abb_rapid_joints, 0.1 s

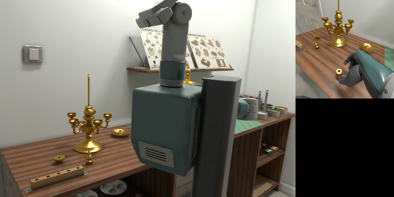R joints 107 124 -119 125 100 -42 7, 328 -360 94, 6 50 -86, 100 -10 1, 27, tips 15 17 124, 15 76 125, 6 44 75, -10 40 66, -22 39 59. Torso joints 678. Base. Camera -235 632 534, 48 -85 -21, -86 -50 5
MoveAbsJ [106.7,124.0,-118.6,124.5,99.8,-42.4,6.8], vmax, fine, tool0;
g_MoveTo 27.4;
Set_thumb [15.2,17.5,124.3];
Set_index [15.5,76.1,125.3];
Set_middle [6.1,43.7,74.5];
Set_ring [-9.5,40.2,65.8];
Set_little [-21.6,38.7,59.2];
Set_torso [677.7];
Set_base [0.0,0.0,0.0];

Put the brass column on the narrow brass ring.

MoveAbsJ [105.9,122.4,-123.7,125.0,96.4,-36.8,8.3], vmax, fine, tool0;
g_MoveTo 24.6;
Set_thumb [15.2,20.5,124.3];
Set_index [15.5,74.1,125.3];
Set_middle [6.1,43.0,74.0];
Set_ring [-9.5,40.2,65.9];
Set_little [-21.4,38.7,59.2];
